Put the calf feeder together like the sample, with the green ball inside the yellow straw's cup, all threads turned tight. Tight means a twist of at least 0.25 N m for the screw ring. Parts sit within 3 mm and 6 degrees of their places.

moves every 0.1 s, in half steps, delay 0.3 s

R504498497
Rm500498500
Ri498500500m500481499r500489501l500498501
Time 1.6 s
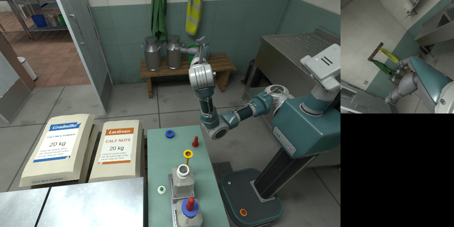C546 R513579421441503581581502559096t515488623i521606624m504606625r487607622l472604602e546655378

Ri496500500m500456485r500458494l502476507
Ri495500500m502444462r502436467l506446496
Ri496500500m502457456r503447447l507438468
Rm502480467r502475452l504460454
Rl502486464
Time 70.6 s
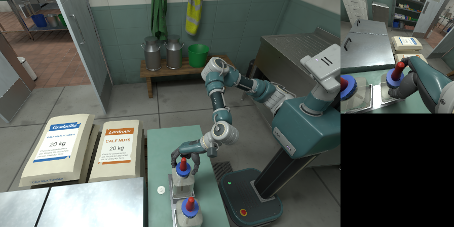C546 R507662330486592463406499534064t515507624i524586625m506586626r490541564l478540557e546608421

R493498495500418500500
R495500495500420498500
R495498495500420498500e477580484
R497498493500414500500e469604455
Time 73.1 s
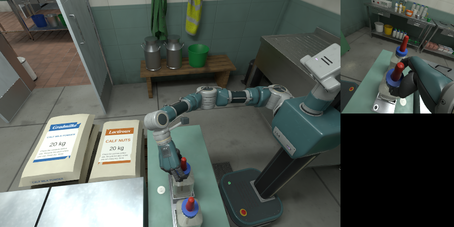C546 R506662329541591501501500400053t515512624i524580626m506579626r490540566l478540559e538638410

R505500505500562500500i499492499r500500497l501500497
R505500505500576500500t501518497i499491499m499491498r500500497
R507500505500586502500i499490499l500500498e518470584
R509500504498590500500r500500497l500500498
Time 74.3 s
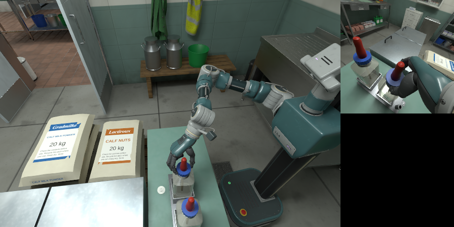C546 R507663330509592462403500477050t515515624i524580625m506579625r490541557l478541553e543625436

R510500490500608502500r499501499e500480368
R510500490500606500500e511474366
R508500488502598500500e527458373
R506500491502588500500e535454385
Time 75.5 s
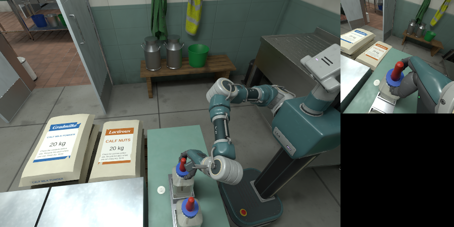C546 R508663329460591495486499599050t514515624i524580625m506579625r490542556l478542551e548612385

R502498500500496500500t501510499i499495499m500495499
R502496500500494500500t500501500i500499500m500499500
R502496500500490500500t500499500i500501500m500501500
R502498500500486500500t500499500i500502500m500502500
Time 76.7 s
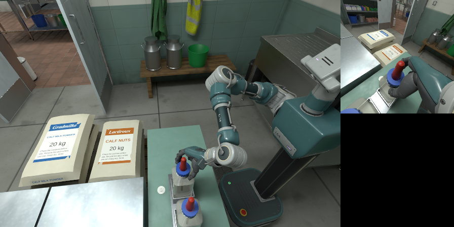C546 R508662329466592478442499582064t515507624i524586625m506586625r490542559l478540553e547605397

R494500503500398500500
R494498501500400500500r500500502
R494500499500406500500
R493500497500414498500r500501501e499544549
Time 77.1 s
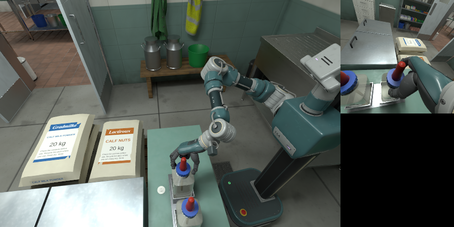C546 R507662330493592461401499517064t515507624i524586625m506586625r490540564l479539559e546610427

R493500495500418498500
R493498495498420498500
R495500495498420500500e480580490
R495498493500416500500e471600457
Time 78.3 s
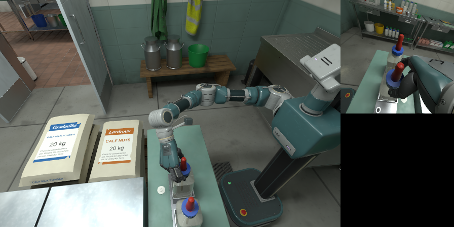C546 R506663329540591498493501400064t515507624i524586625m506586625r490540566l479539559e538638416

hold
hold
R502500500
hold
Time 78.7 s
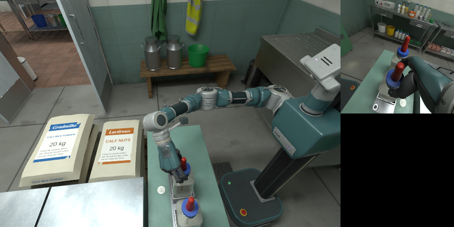C546 R506662329541591503508500400064t515507624i524586625m506586625r490540566l479539559e538637407

R502500500500502502500t500505500i500495500m501496500
R502502502502504502500m501495500
R503504504502506502500t500505500i500495500
R502502502500506500500t500504500i500495500m500495500
R502500502500506500500t500504500i500499500m500495500
R504500499500508500500t500499500m500495500
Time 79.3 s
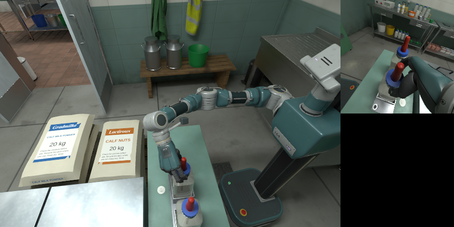C546 R506663329540592503506501400056t515511624i524582625m507582625r490540566l479539559e538637408

R504500499500514500500t501504500i500498500m500499500
R502500502500522500500t501511499i499494500m499496499r500500498l500501498e500502533
R503500504500532500500t502519498i499491499m499493498r500500497l500500497
R505500505500550502500m499492498l501500497
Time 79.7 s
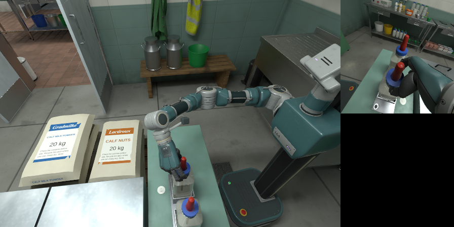C546 R506663329540592502502501400054t514512624i524581625m507580626r490540566l479539559e538638410

R505500505500566502500t502518498i499490499m500490498r500500497l501500498e510492588
R505500505498580500500r500500497l501501498
R507500505498588500500l500500498
R509500504498590500500t501518497m500491498r500500497l500500498
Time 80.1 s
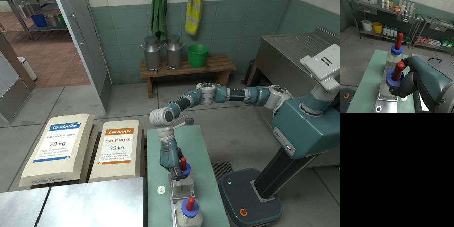C546 R506663330539592493480501402051t515514624i524580625m506579625r490540563l479539557e539638420

R511500502500586500500
R510502500500586500500r500501497l500501498
R510502500500590500500
R510500498498594500500
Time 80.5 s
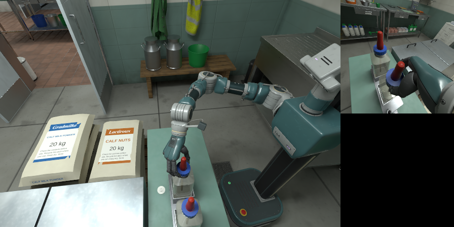C546 R506663330528592472429500429051t515514625i524580625m506579625r490540560l479540554e542633436

R509500496498600500500r500501499l500501498
R511500496500604502500
R511500494500606502500
R511500492500606500500r499501499e493478375
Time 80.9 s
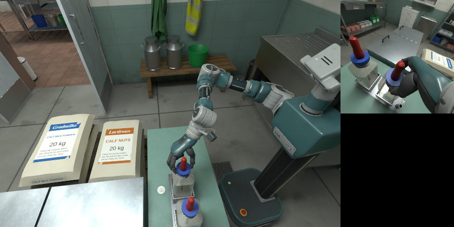C546 R507663330507592461402500482051t515514624i524580625m507579625r490541557l479540552e544624436

R508500490500608500500e501482367
R508500490502604500500e516468369
R508500490502596500500e530454376
R507500493500582500500e535456394
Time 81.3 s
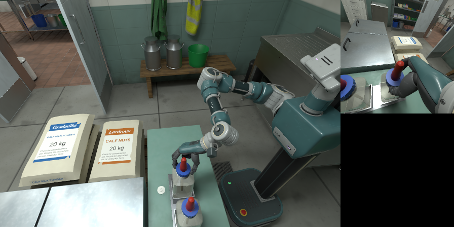C546 R508663330479591465414499551051t515514624i523580625m506579625r490542557l478541551e541619416

R505498493500564500500
R503498495500546500500
R502498498500532500500
R502498498500520500500
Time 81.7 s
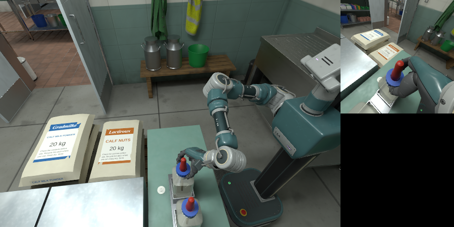C546 R508663329461591488469499595051t515514624i523580626m506579625r490542556l478541551e547611390

hold
hold
hold
hold
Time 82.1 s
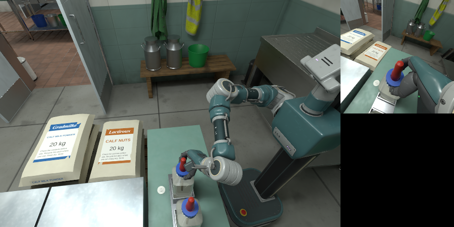C546 R508663329460591496488499599051t514514624i523580626m506579625r490542556l478541551e548613385

hold
R502500502
hold
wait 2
R502498500500498502500t501512499i500494499m500494499
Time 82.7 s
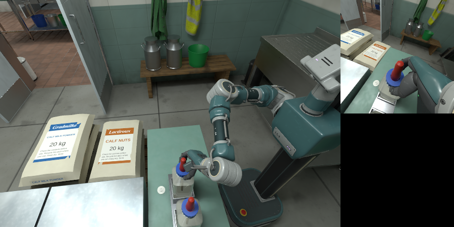C546 R508663329460591496488499599051t514514624i523580626m506579625r490542556l478541551e548613385

R502496500502494502500t500503500i500498500m500499500e503492504
R502496500502490500500t500499500i500501500m500501500e505484503
R502496502500484500500t500499500i500502500m500502500
R503498504500476500500t500498500i500502500m500502500e504472524
R503500504500464500500t500498500i500503500m500502500
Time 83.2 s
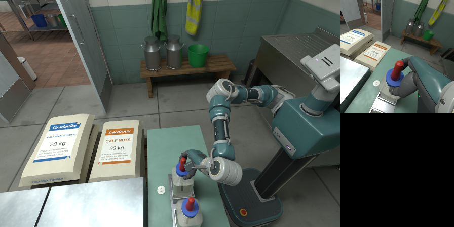C546 R508663329459591495486499599052t515513624i524580626m506579625r490542556l478541551e548611385

R501498504500446500500t500495500i500505500m500506500r500499502l500499501
R499500506500428500500i500504500r501497503l501498505
R498498509502414500500r500499506l500499504
R498500509502404500500m500501500r500499504l500499503
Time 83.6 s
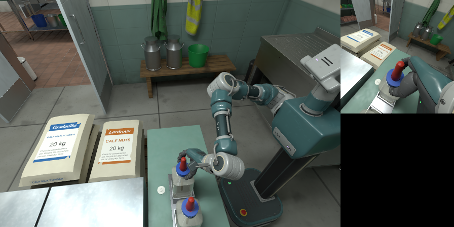C546 R508663329461591487466499594057t514511624i524583626m506582625r490542556l478541551e548606393

R495498505500400498500t501500500r500500503l500501503
R495500505500398498500r500500502e495530625
R494500503500398500500r500500502l500501503
R494500501500400500500r500500502l500500502e504540597
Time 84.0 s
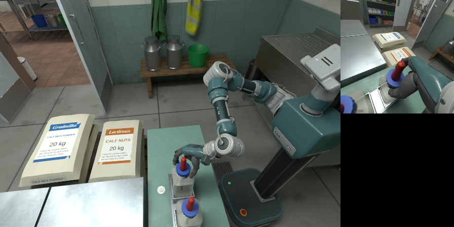C546 R507663330476592468418499558065t514507624i524586626m506587625r490540562l478540555e545607416

R494498499500406500500r500500502
R493498497500414500500r500500502
R493500495500418498500r500500502
R493500495500420498500l501499501
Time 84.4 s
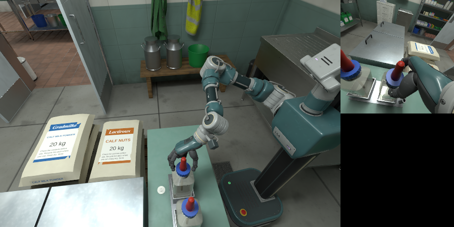C546 R507663331503592461400500492065t515507624i524586626m506587625r490540564l478540558e546614435

R495498493500420500500e479576486
R497498493500414500500e472602458
R497500493500408500500e470594428
R497502493500408500500e477558409
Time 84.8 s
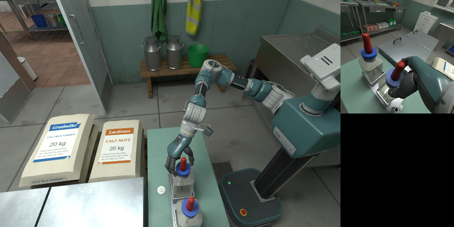C546 R506663330524592469421501439065t515507624i524586626m506587625r490540566l478540559e544625437

R500500492500414500500e485520399
R505498493500430500500
R503498495500446502500
R502498498500464502500
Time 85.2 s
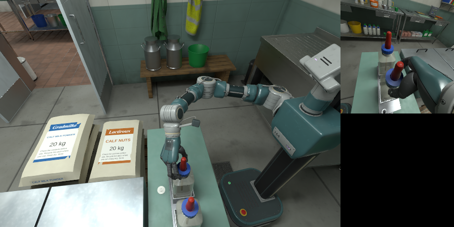C546 R505663330539592489470501405065t515507624i524586626m506587625r490540566l479539560e539638421

R502500498500478502500
R504500497500488500500
hold
hold
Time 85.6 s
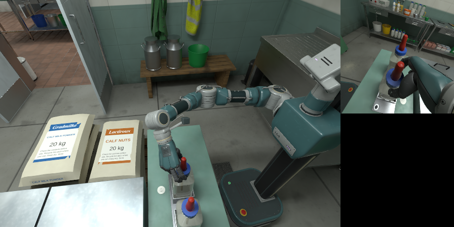C546 R506663330540592501502500400065t515507624i524586626m506587625r490540566l479539560e538637410

hold
R504500499500504502500t500502500i500499500m500498500
R504502499500506500500t500505500i500496500m500495500
R504502499500506500500m500495500
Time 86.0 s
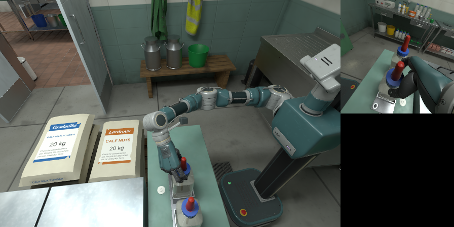C546 R506663329540591503508500400065t515507624i524586626m506587625r490540566l479539560e538637407

R502500498500506500500t500505500i500495500m500495500
R502498498500508500500t500504500i500495500m500495500
R504498499500512500500t500504500i500495500m500495500
R504500501500520500500t499500500i500499500m500499500
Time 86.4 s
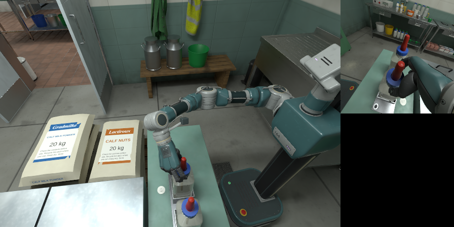C546 R506663329540592502505500400057t515511624i524583626m506582625r490540566l479539560e538638409

R503500504500528502500t501507499i499498499m500497499r500500499l500500499
R503500506500544500500t502514498i499495499m500494498r500500497l500500497e504498566
R505500505500562500500t502518498i499492499m500492498l501500497
R505500505500578500500r500500497
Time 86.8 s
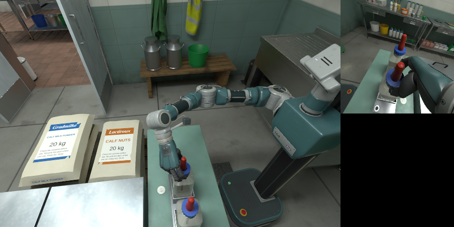C546 R506663329540592497491500400054t514512624i524581626m506580626r490540566l479539559e538639415

R507500505500586502500t502518498i499490499m499490498r500500497l501501498
R509500504500588500500l500500498
R509500502498588500500r500500497l500500498
R511500502498586500500r500500497l500500498
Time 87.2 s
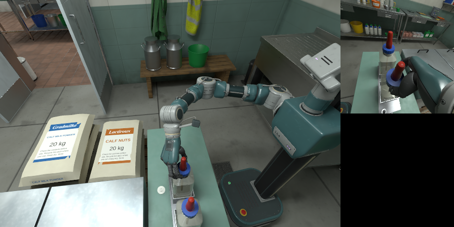C546 R506663330533592479445501417051t515514624i524581625m507580625r490540563l479540556e541636432

R510500500500588500500
R510500500500592500500r500501497l500501498
R509500496500598500500
R511500496498604500500
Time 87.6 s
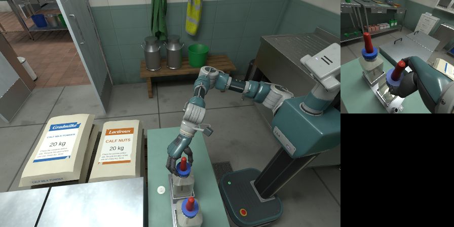C546 R507663330517592464411500455051t516514624i524581625m506580625r490540560l479540554e543629439

R511500494500606500500t500517497r500501499l500501499e489468396
R511500494500606500500e494470379
R508498490500606500500e500480368
R508500490500606500500r499501499l500501499e511474366
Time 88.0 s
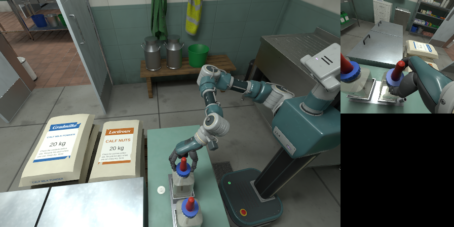C546 R507663330488592462405500530051t516514624i524581625m506579625r490541557l478541552e542620424

R508500490502598500500e527456373
R508500490502588500500t503518498r500501499e535454385
R507498493500570500500e528478411
R505498493500552500500e514510436
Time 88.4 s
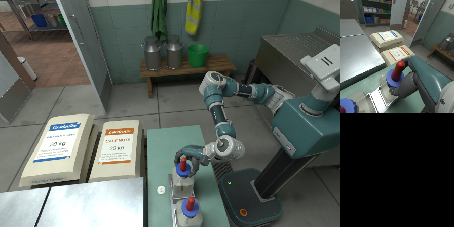C546 R508663329467591476441500581051t514513624i523580625m506579625r490542557l478542551e542617405

R503498495500534500500
R503498495500522500500
R504498497500512500500e505500483
hold
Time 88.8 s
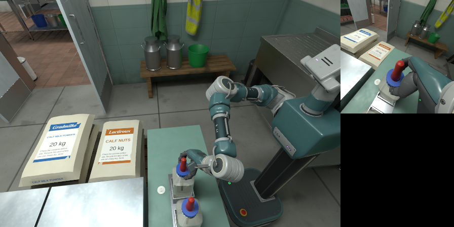C546 R508663329460591494484499599051t515514624i523580625m506579625r490542556l478542551e547613386

hold
hold
hold
hold
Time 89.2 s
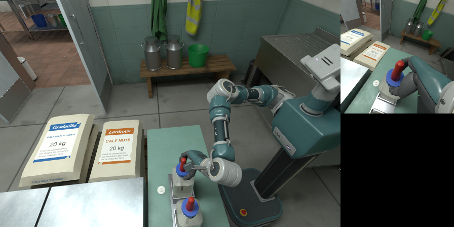C546 R508663329459591496489499599051t515514624i523580625m506579625r490542556l478542551e548612384

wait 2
R502496498500498500500t501510499i500495500m500495499
R502496498500494500500t500501500i500499500m500499500
R504496499500490500500t500499500i500501500m500501500
R504496501500486500500t500499500i500502500m500502500
R502498502500476500500t500499500i500502500m500502500e502478522
R501498504500464500500t500498500i500503500m500503500e504464534
R501498506502446500500t500495500i500505500m500505500r500498502l500499501
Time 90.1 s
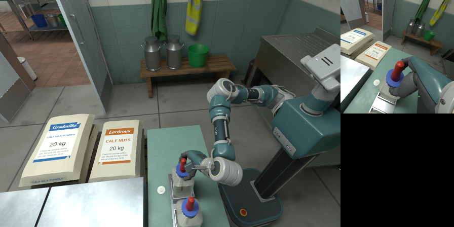C546 R508663328460591494485499599054t515512624i524581625m506580625r490542556l478542551e548612385

R499500506502428500500i500504500r500498506l501498505
R497502507500414500500t500497500i500502500l501497505
R496500509500406500500l500499504
R495498507500402500500r500500502
